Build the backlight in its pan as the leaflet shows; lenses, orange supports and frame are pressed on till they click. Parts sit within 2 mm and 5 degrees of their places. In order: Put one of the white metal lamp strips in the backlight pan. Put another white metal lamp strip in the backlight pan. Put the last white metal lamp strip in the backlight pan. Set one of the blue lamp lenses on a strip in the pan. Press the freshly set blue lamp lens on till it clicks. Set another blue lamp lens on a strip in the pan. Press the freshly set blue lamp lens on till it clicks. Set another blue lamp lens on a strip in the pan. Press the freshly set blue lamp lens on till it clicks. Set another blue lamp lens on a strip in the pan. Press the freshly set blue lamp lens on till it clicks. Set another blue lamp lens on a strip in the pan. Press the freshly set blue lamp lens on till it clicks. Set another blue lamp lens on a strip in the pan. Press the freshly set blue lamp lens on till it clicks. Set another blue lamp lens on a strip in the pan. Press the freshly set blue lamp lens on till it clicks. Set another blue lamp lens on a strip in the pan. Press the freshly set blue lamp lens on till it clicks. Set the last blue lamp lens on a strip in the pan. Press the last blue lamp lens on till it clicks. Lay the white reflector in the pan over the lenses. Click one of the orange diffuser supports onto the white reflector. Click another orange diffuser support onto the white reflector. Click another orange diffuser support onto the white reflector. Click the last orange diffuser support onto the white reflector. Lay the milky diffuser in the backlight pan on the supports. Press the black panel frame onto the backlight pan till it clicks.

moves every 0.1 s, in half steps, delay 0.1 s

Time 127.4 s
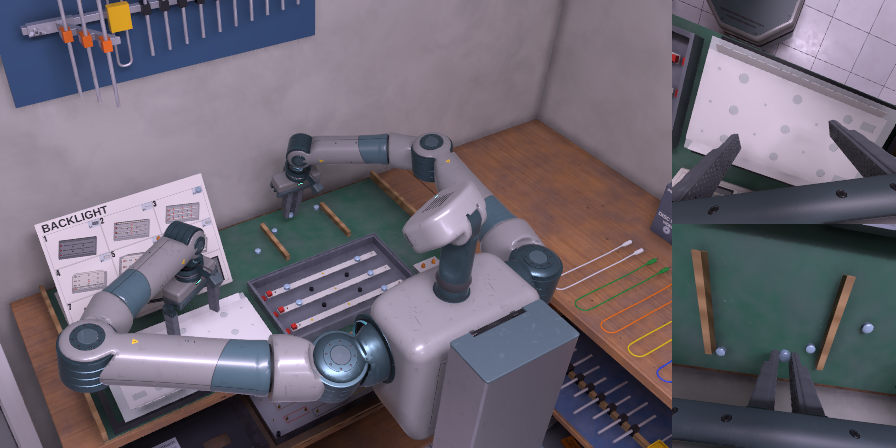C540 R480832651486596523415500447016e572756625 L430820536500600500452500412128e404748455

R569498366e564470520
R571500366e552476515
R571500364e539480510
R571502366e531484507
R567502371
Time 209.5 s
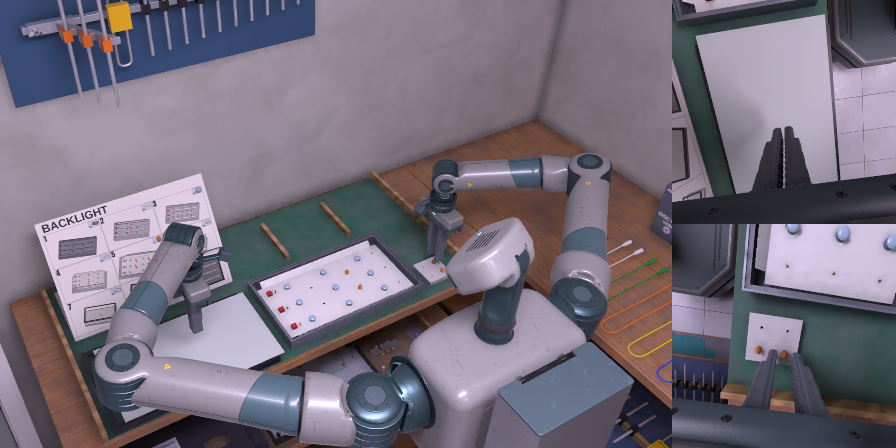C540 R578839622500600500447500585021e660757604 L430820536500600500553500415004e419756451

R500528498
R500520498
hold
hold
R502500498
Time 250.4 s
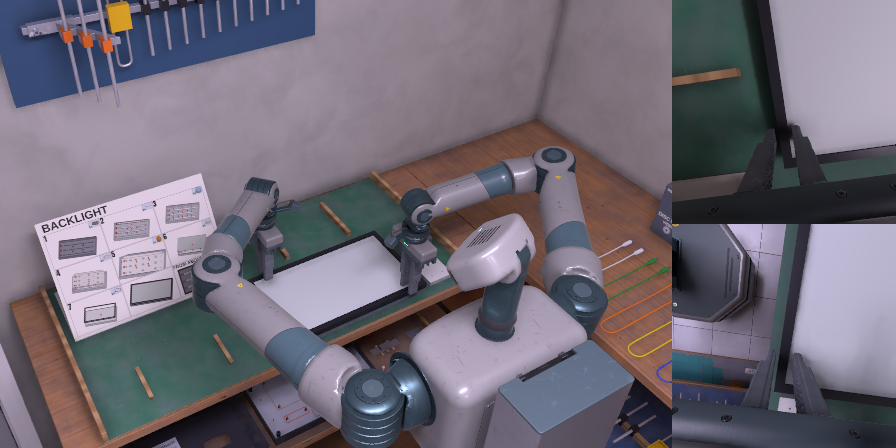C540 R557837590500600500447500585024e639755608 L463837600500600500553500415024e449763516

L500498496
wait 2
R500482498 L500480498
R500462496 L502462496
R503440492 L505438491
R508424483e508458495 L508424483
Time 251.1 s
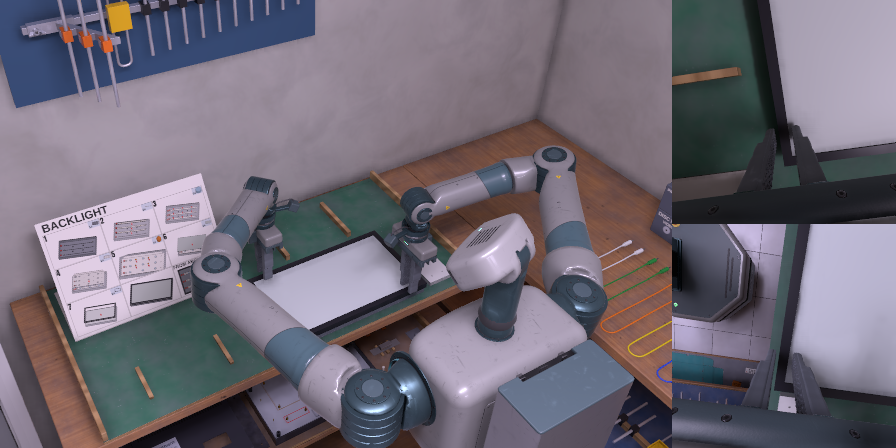C540 R557833590500600500447500585024e640753608 L463833599500600500553500415024e449761515

R515412472e511450493 L515410472
R521406466e513444491 L518406464
R521418466 L518418464
R515436470 L515436470
R510462481 L510460481
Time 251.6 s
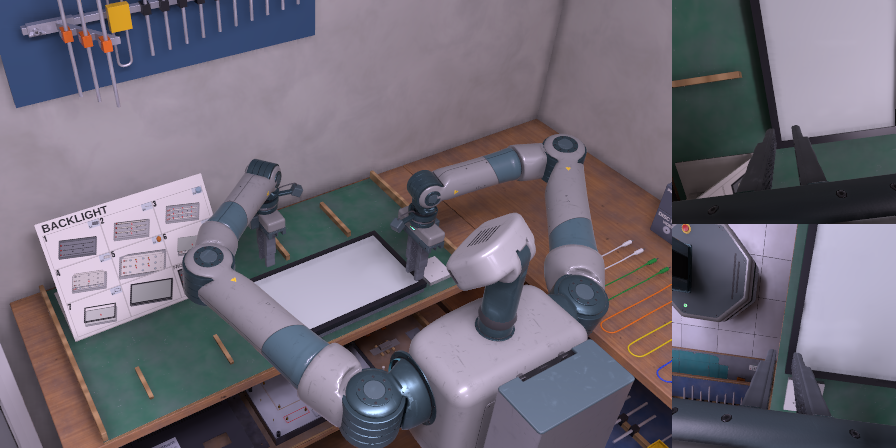C540 R561817585499600500447500585024e643743606 L467817594500600501553501415024e446752511

hold
hold
hold
hold
hold
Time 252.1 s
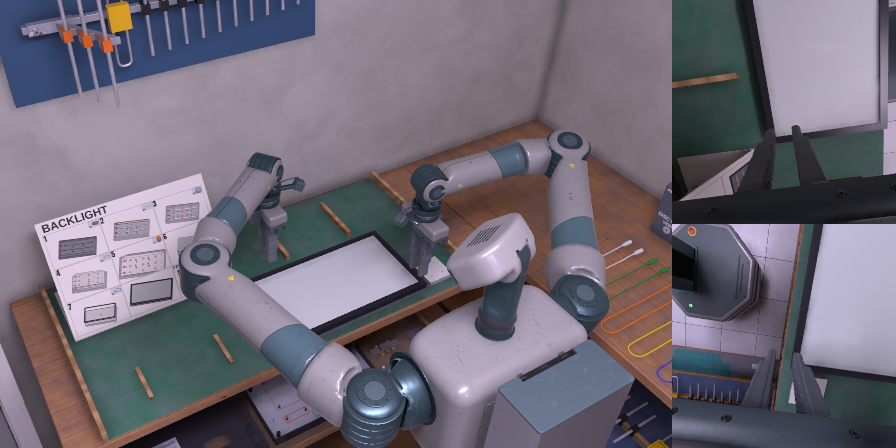C540 R561815584500600500447500585024e643742606 L467815593500600500553500415024e445751510

hold
hold
hold
hold
hold
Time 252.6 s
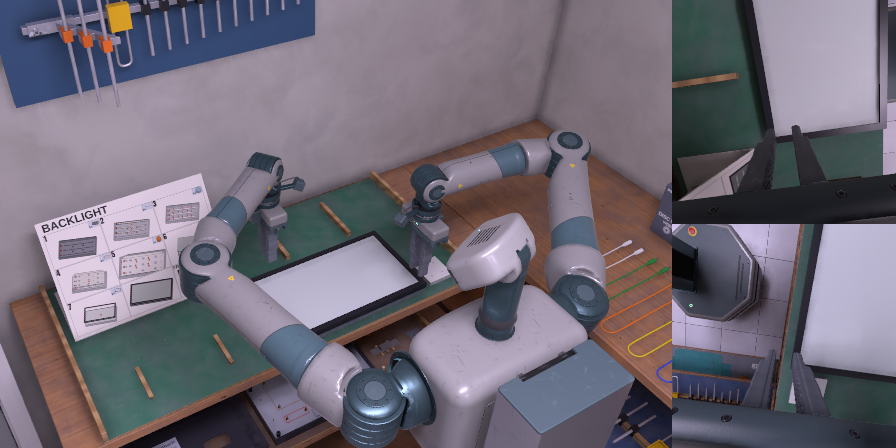C540 R561815584500600500447500585024e643742606 L467815593500600500553500415024e445751510

hold
hold
hold
hold
hold
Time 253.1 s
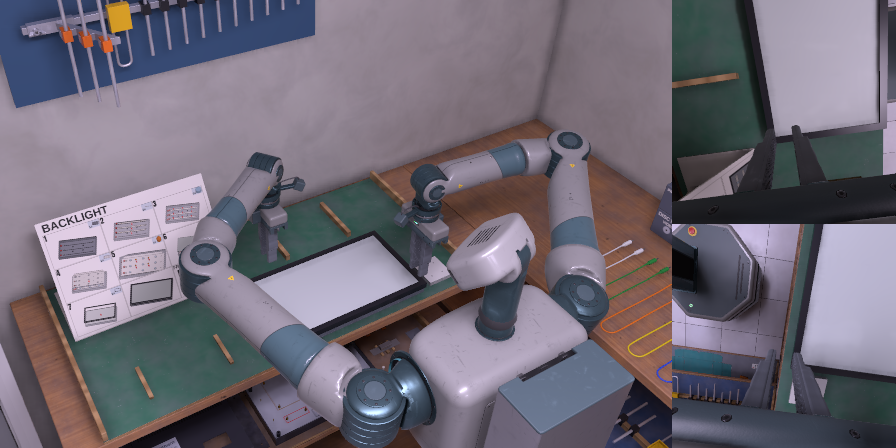C540 R561815584500600500447500585024e643742606 L467815593500600500553500415024e445751510

done
